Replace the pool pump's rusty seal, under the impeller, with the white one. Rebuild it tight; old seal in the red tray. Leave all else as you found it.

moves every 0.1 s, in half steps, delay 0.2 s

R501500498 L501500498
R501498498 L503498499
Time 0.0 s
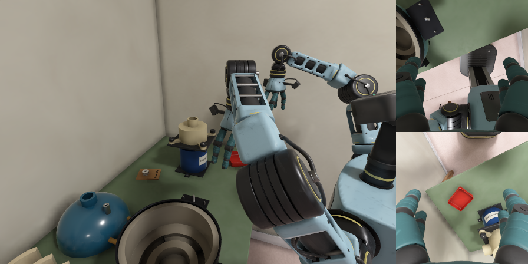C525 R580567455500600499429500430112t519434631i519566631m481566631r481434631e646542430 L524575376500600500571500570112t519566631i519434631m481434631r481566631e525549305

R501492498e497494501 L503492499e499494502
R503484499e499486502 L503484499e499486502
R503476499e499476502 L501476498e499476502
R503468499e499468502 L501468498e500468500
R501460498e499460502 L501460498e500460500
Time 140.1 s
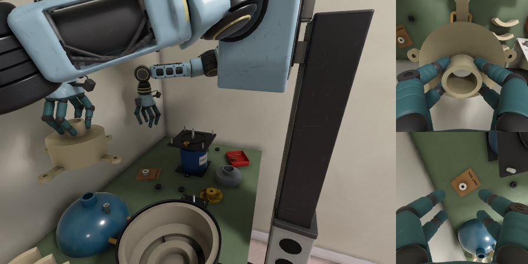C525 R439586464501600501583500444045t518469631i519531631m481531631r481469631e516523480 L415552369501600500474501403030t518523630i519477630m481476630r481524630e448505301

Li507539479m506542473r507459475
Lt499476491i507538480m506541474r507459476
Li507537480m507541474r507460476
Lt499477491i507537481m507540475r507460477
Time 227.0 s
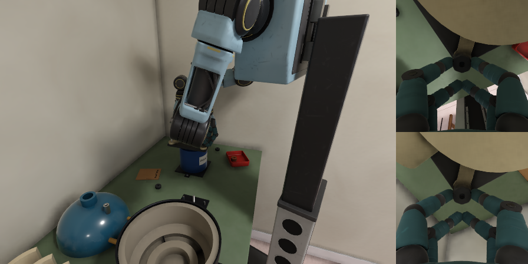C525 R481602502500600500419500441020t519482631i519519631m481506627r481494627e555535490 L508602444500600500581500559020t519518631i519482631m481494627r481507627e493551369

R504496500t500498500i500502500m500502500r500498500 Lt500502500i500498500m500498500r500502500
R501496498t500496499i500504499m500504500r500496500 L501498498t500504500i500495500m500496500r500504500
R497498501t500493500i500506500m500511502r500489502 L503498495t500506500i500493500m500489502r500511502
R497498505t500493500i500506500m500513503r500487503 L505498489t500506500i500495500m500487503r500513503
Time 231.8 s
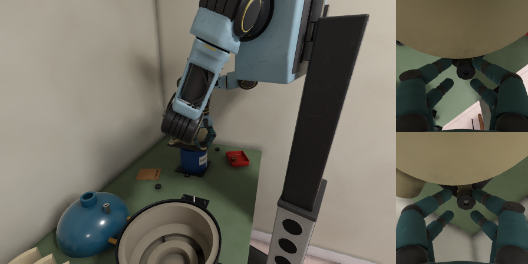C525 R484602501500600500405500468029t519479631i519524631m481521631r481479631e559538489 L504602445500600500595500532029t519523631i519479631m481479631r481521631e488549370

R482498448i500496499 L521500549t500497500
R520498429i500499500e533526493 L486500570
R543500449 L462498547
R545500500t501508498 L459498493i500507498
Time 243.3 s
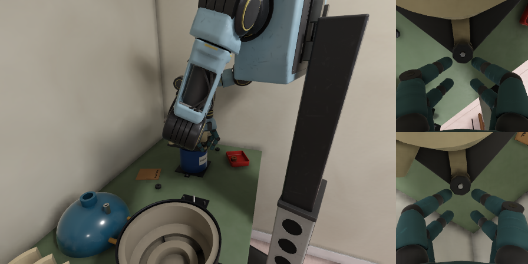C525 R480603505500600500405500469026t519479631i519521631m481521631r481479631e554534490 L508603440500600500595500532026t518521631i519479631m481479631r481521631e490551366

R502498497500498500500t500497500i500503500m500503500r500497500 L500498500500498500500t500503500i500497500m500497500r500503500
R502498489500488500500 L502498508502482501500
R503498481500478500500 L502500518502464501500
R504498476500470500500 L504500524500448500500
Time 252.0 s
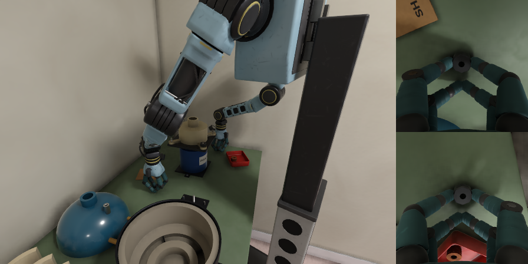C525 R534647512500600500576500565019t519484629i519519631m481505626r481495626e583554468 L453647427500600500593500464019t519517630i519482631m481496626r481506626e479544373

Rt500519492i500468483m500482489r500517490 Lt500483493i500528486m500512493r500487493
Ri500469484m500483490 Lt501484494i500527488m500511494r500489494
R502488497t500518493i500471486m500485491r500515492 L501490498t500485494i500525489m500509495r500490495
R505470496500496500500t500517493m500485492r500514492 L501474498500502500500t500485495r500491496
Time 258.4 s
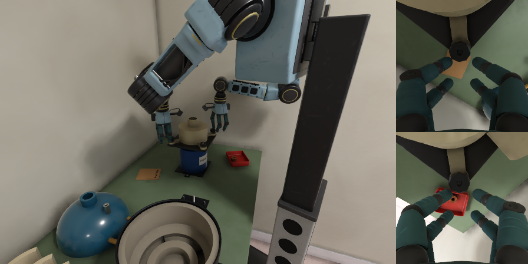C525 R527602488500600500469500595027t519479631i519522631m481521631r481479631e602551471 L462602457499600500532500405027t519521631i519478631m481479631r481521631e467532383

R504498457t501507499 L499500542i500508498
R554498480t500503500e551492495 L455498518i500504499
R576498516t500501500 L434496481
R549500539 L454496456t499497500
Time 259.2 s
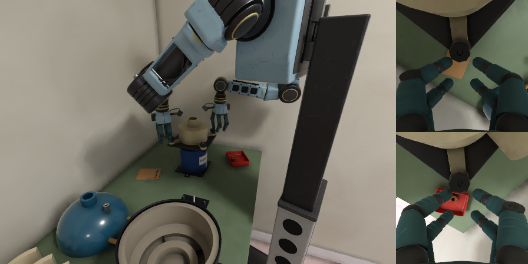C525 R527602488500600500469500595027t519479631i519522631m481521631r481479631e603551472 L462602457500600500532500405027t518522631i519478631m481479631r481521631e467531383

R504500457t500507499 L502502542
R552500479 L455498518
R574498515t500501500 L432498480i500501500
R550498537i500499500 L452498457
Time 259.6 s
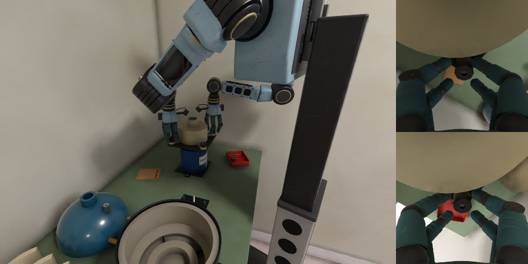C525 R521602483500600500468500595027t519478631i519521631m481521631r481479631e595552471 L467602463500600500532500405028t519522631i519478631m481479631r481521631e470532387

R496500540i500494499 L500500455t499493499
R449500517 L547500478t500497499
R428498482i500499500 L571500515t500499500
R452496460 L550500540
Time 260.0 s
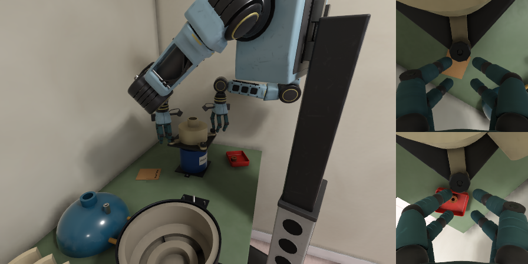C525 R527602488500600500469500595028t518479631i519522631m481521631r481479631e603551472 L462602457500600500532500405027t518521631i519478631m481479631r481521631e467532383

R504498457t501507498 L499500542t500501500i500508499
R552500479t500503499 L452498519i500504499
R574500515t500501500 L432498480e474482488
R549500539t500499500 L453498455e470492462
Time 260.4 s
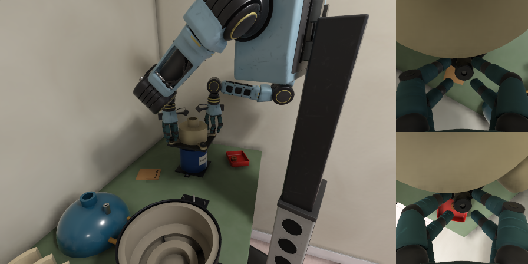C525 R521602483500600500468500595027t519479631i519522631m481521631r481479631e595552471 L467602463500600500532500405028t519522631i519478631m481479631r481521631e470533387

R496500540i500493499 L502498453t499493499
R448500518i500497499 L547500478i500499500
R429498480 L570500517t500499500
R452498460 L550500540
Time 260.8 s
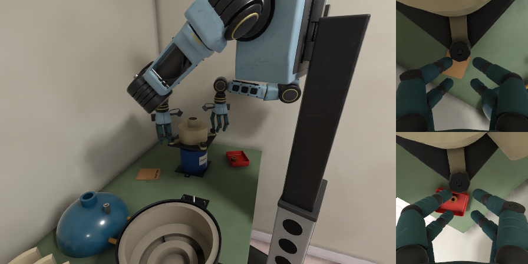C525 R526602488500600500469500595028t519478631i519522631m481521631r481479631e602551472 L462602457500600500532500405027t518522631i519479631m481479631r481521631e467531383

R504500457t500507499e508502488 L502500542i500508499
R552500479t500503500 L455498518i500504499
R574498515 L434498481i500502500
R550498537i500499500 L452498457
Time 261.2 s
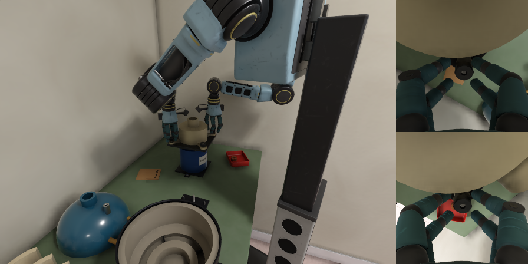C525 R521602483500600500468500595027t519478631i519521631m481521631r481479631e595552471 L467602463500600500532500405028t519521631i519478631m481479631r481521631e470532387

R496500540i500494499 L499500454t499493499
R448500518i500497500 L547500478
R427500481t500499500 L570500514t500499500
R452498460 L552500538
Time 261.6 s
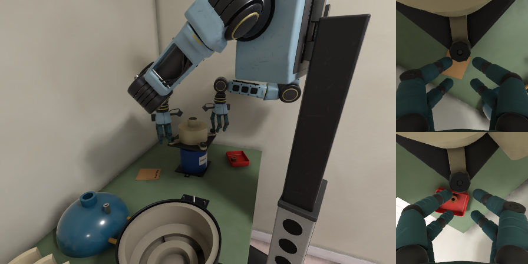C525 R527602488500600500469500595027t518479631i519522631m481521631r481479631e603551473 L462602457500600500532500405027t518521631i519479631m481479631r481521631e467532383

R506498458t501507499 L499500542t500501500
R554498480 L454498520i500504499
R574498515t500501500 L434498481
R548500536 L454498456
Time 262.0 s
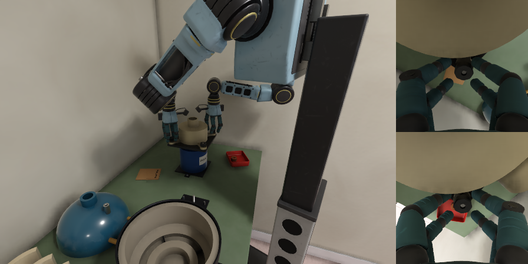C525 R521602483500600500468500595027t519478631i519521631m481521631r481479631e595552471 L467602463500600500532500405028t519522631i519478631m481479631r481521631e470533387

R494500539i500494499 L500500455t499493499i500499500
R448500518 L547500478i500499500e498510477
R428498482 L570500514t500499500e515506517
R452498460 L549500539i500503500
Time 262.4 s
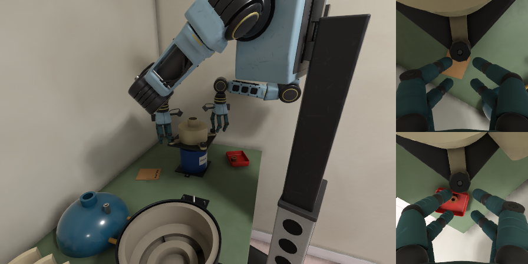C525 R526602488500600500469500595027t518479631i519522631m481521631r481479631e603551472 L462602457500600500532500405027t518522631i519478631m481479631r481521631e468532383

R506498458t501507499 L499500542i500508499
R552500479 L454498520
R574500515t500501500 L434498481i500502500
R550500537 L453498455
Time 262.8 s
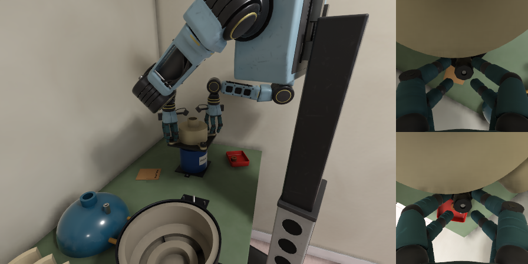C525 R521602483500600500468500595027t519479631i519521631m481521631r481479631e595552471 L467602463500600500532500405028t518522631i519478631m481479631r481521631e470532387

R496500540t500499500 L500500455t499493498
R448500518i500497499 L547500478t500497499
R427498481 L570500517
R452498460e457510493 L550500537t500501500i500502499
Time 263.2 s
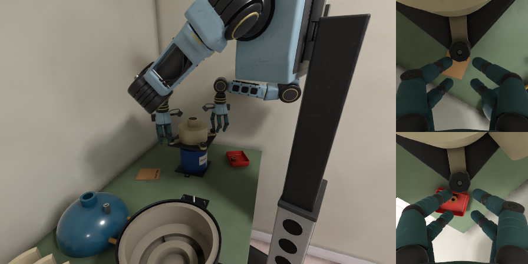C525 R527602488500600500469500595027t519479631i519522631m481521631r481479631e603551472 L462602457500600500532500405026t518521631i519479632m481479631r481521631e467532383

R506498458t500507499 L499500542i500507498
R546498477 L461498520
R554498509t500501500 L454498487
R541500524i500499500 L461498468t500497500
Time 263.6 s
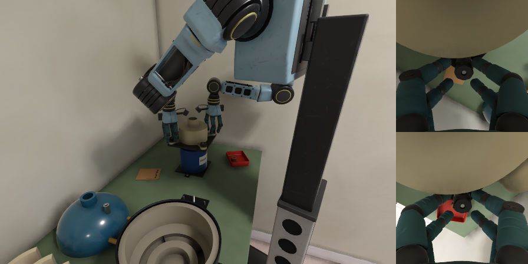C525 R521602483500600500469500595026t519478631i519521631m481521631r481479631e595552472 L467602463500600500532500405028t518522631i519478631m481479631r481521631e470533387

R524500522i500494499 Lt500493499
R508500513i500495499 L489500484
Ri500498500 Lt500498500
Lt500501500
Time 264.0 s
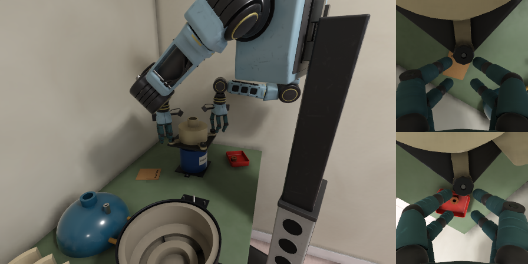C525 R527602486500600500469500595027t519479631i519522631m481521631r481479631e602551473 L461602459500600500532500405027t519522631i519479631m481479631r481521631e468532385

Lt500501500
Ri500501500
hold
hold
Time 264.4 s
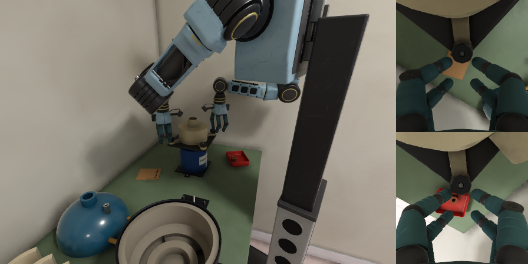C525 R527602487500600500469500595026t519479631i519521631m481521631r481479631e602551473 L461602459500600500532500405026t519521631i519479631m481479631r481521631e468532384

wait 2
R485498509 L519498486
R466498516 L537498479
R446498496 L554500497
R444498469 L556502527i500503500e518500531
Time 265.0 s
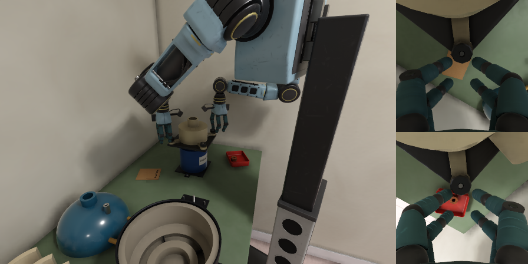C525 R527602487500600500469500595027t519479631i519522631m481521631r481479631e602551473 L462602459500600500532500405026t519521631i519479631m481479631r481521631e468532384

R481500459t501507498 L519502541i500509499
R532500466t500506498 L468500534i500509499
R568500499t500501500 L436498499i500503499
R570498528 L437496464
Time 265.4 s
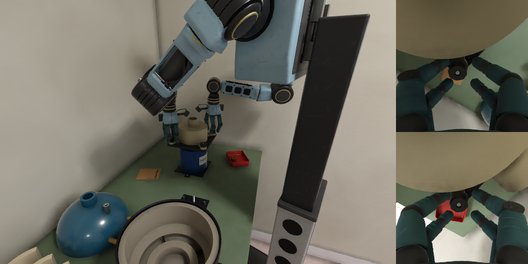C525 R519602484500600500468500595028t519478631i519522631m481521631r481479631e595552472 L469603461500600500532500405029t519521631i519476632m481479631r481521631e470533386

R524500540i500495499 L476498453i500499500
R469500533 L527500462t499494499
R433500500 L562500497t500498500
R435498468i500499500 L564500530t499500500
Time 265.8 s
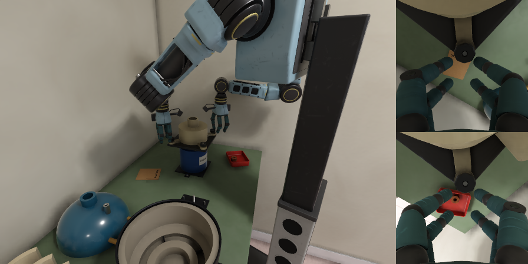C525 R528602486499600500469500595029t519479631i519523631m481521631r481479631e604550473 L461602459500600500532500405027t519523631i519480631m481479631r481521631e468531384

R478498457 L529502543t500501500
R533500464t500506498 L476500534i500508498
R566500497t500501499 L441498500i500503499
R567500529e560484517 L439496465i500501500
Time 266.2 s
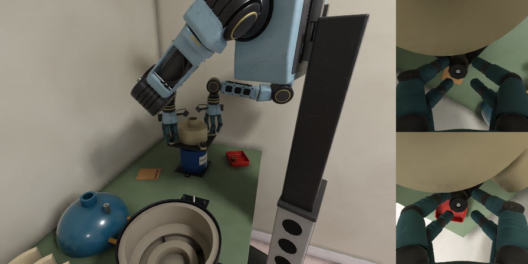C525 R519602484500600500468500595028t519478632i519521631m481521631r481479631e595552472 L468603461500600500532500405029t518521631i519476632m481479631r481521631e470533386

R524500540e514490526 L476498453t499495499
R469500533i500494498 L527500462t500494499
R435498501i500498499 L562502497t500498500
R435498468 L564500530
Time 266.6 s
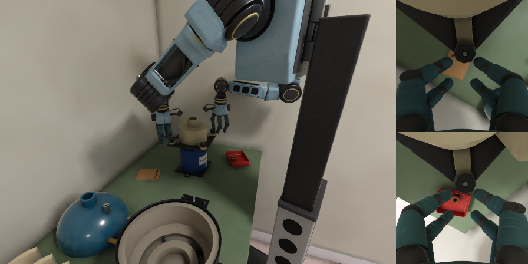C525 R528602486500600500469500595028t518479631i519523632m481521631r481479631e604550473 L461602459500600500532500405028t519523631i519479631m481479631r481521631e468532384

R478498457 L528502542t500501500
R530500465t501506499 L476498534t500501500i500508498
R567500496t500502500 L441498500i500503499e486480507
R567498529 L439496465i500501500
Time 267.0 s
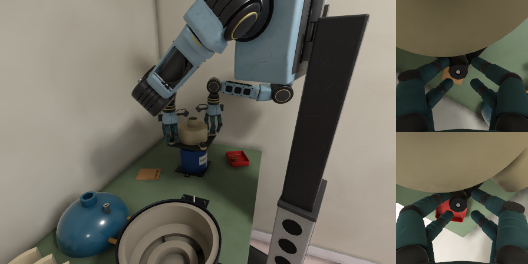C525 R519602484500600500468500595028t518477631i519521631m481521631r481479631e595552473 L469603461500600500532500405028t519521631i519476632m481479631r481521631e470533386

R524500540t500499500 L476498453t499495499
R469500533i500494499 L527500462t499494499
R435500501i500498500 L562500497t500498500
R435498468 L564500530
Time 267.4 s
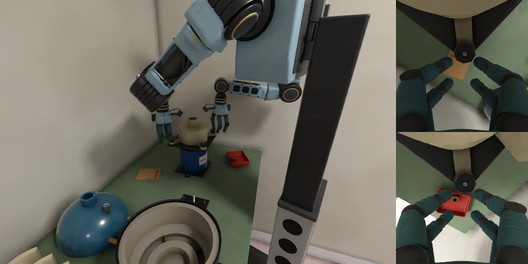C525 R528602486499600500469500595028t519479631i519523631m481521631r481479631e604550473 L461602459500600500532500405028t519523631i519479631m481479631r481521631e468531384

R478498457t500506499 L528502542t500501500
R530498465t500506499 L476500534i500508498
R567500496t500502500 L441498500i500503499
R567498529 L439498465i500501500
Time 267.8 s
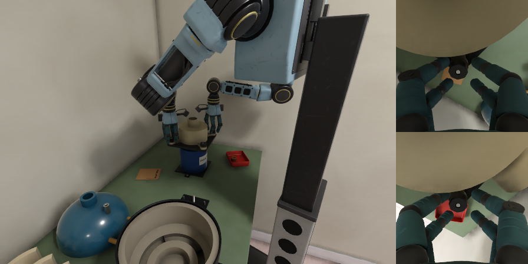C525 R519603484500600500468500595028t519477631i519521631m481521631r481479631e595552473 L469603461500600500532500405028t519521631i519476632m481479631r481521631e470533386

R524500540 L476498453t500495499
R469500533t500499500i500494499 L527500462t500494499i500499500
R435500501i500498499 L562500497t500498500
R435500468 L564500530
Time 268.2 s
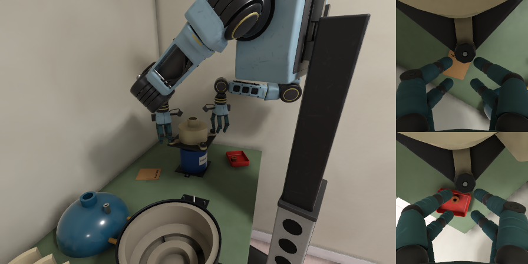C525 R528602486499600500469500595028t519479631i519523631m481521631r481479631e604550473 L461603459500600500532500405028t518523631i519479631m481479631r481521631e468532384

R478498457t501506499 L528502542t500501500i500507499
R530498465t501506499i500501500 L476500534i500508499
R567498496t500502500 L441498500i500503500e484480506
R567500529e560484517 L439496465
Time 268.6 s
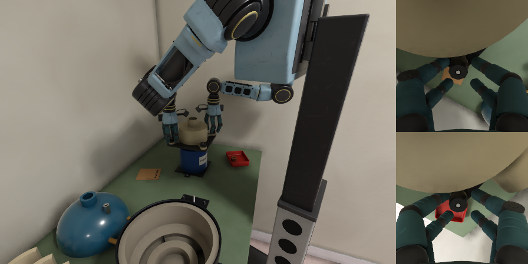C525 R519603484500600500468500595028t518477631i519521631m481521631r481479631e595552473 L469603461500600500532500405029t519521631i519476631m481479631r481521631e471533386

R524502540t500499500 L476498453t499495499
R469500533i500494499 L527498462t499494499
R435498501i500498500 L562500497t500498500
R435498468 L564500530
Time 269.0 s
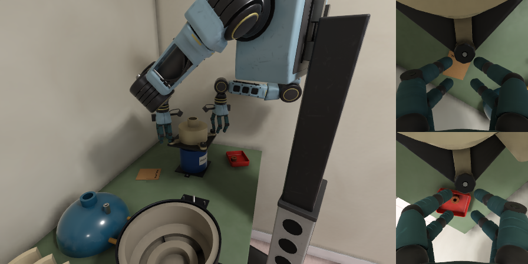C525 R528603486500600500468500595028t519479631i519524631m481521631r481479631e604550474 L461603459500600500532500405028t519523631i519479631m481479631r481521631e468532384

R476498456t500506499 L528502542t500501500
R530498465t500506499 L474500533t500501500i500508498
R567500496t500502500 L439498499i500503499
R569498530 L439498465i500501499
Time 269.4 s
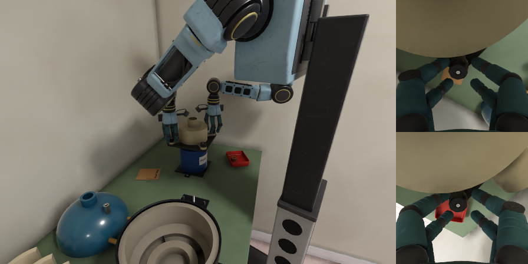C525 R519603484500600500468500595028t519477631i519522631m481521631r481479631e595552473 L469603461500600500532500405028t519521631i519477632m481479631r481521631e470533386

R524500540t500499500i500495499 L476498453t500495499i500499500
R469500533i500494499 L527500462t500495499
R433500500i500498499 L562500497t500498500
R435500468i500499500 L564500530
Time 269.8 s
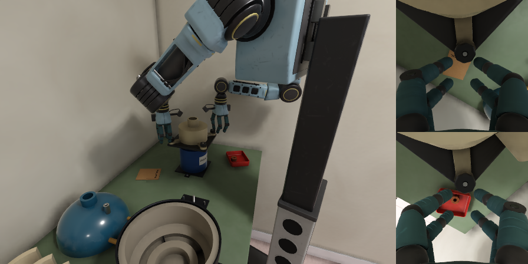C525 R528603486499600500469500595028t519479631i519523631m481521631r481479631e604550474 L461603459500600500532500405027t519523631i519479631m481479631r481521631e468532384

R476498456t501506500 L528502542i500507499
R532498466 L476500534t500501500i500508499
R567498496 L441498500i500503499
R567498529 L439496465i500501500e472486473
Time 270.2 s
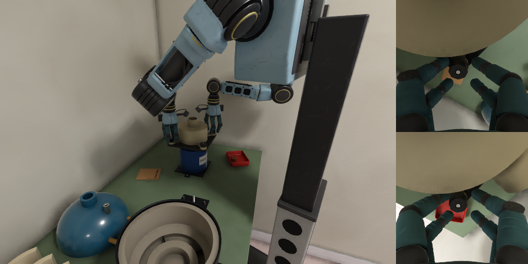C525 R519603484500600500469500595028t518477631i519521631m481521631r481479631e595552473 L468603461500600500532500405029t519521631i519476631m481479631r481521631e470534386

R524500540 L476498453t499494499
R469500533i500494499 L527500462t499494499
R435500501i500498499 L563502498t500498500
R435500468 L564500530
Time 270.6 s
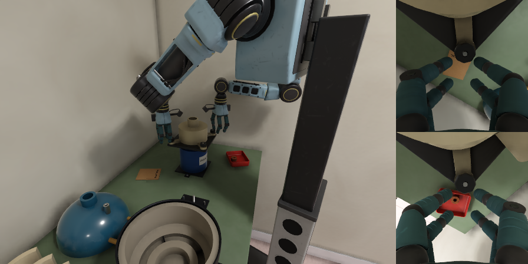C525 R528603486499600500469500595028t519479631i519523631m481521631r481479631e604550473 L461603459500600500532500405028t519523631i519479631m481479631r481521631e468532384

R475498458 L528500542t500501500
R530498465t500505498i500501500e532498492 L474498533i500508498
R567498496t500501499 L441498500i500503499
R568500527 L439498465i500501500
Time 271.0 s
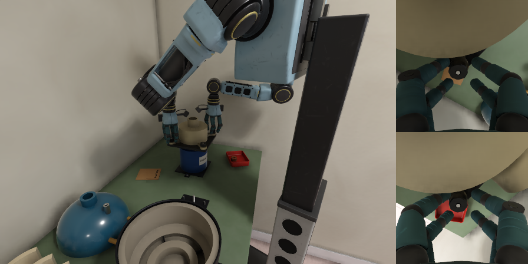C525 R519603484500600500468500595027t519478632i519521631m481521631r481479631e595552473 L469603461500600500532500405028t519521631i519476632m481479631r481521631e470533386

R524502540i500495499 L476498453
R468500534i500494499 L527500462t500494499i500499500
R433498500i500498500 L562500497t500498500
R435498468 L564500530
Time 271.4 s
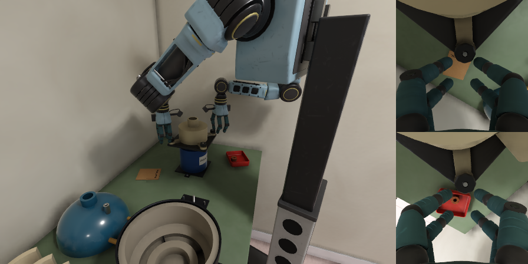C525 R528603486500600500469500595029t519479631i519524631m481521631r481479631e604550474 L461603459500600500532500405028t518523631i519479631m481479631r481521631e468532384

R476498456 L529502543t500501500i500507499
R528500464t500505499 L477500535i500508499
R554498494t500501500 L455498504i500503500
R551498521 L457496475
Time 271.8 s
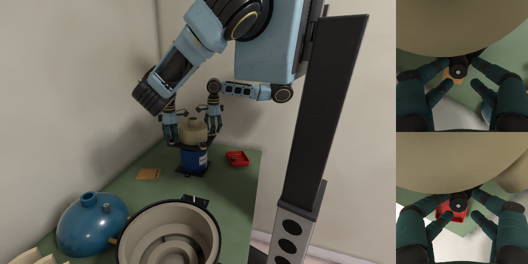C525 R519603484500600500468500595028t519478631i519522631m481521631r481479631e595552474 L468603461500600500532500405029t519521631i519476631m481479631r481521631e471534386

R533500526i500495499 L468498468t499495499
R514500519i500494499 Lt499493499i500499500
L493500488t500497500
Ri500499500 Lt500499500
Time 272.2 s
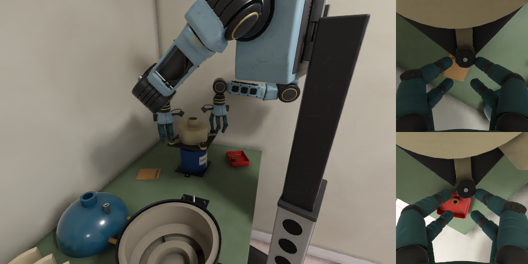C525 R527603485500600500469500595029t519479631i519524632m481521631r481479631e602550474 L462603460500600500532500405028t519523631i519479631m481479631r481521631e469532385

Lt500501500
Lt500501500
R496500500500482500500t500497500i500503500m500503500r500497500 L508498498500492500500t500504500i500497500m500497500r500503500
R484500502500450500500 L516498498500476500500e502502501
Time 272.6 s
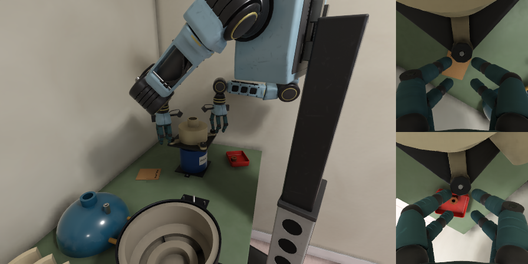C525 R527603487500600500469500595027t519479631i519521631m481521631r481479631e603550474 L461603459500600500532500405026t518521631i519478631m481479631r481521631e469533384

R473500504500420500500 L523498498500460500500i500498500e506506499
R471498505500400500500 L524500499500450500500e508508498
R478496505500410500500 L520500499500456500500
R489498502500440500500 L512498496501470498500
